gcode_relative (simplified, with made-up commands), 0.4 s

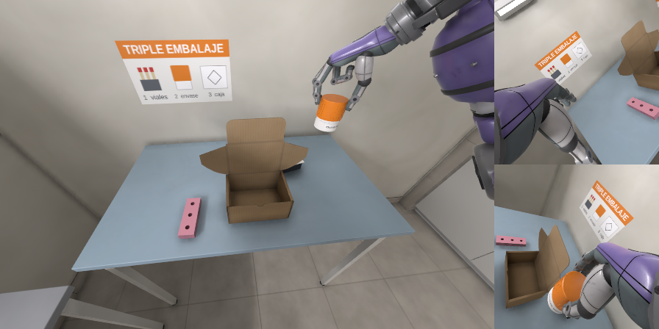R 448 -330 382, 0 0 -100, 82 57 0, 50, tips 15 14 125, 24 78 125, 7 80 126, -10 43 56. L 390 346 353, 22 -12 -97, -84 48 -25, 96, tips 15 12 123, 21 -106 124, 4 -106 125, -13 -107 122. Base. Camera 140 -25 529, 71 -22 -67, -29 -96 0

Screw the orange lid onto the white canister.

T1 G91 G1 X0.0 Y0.0 Z0.0 A0.0 B0.0 C0.0 S35.5
M100 (base) 2.9 -52.4 -8.4
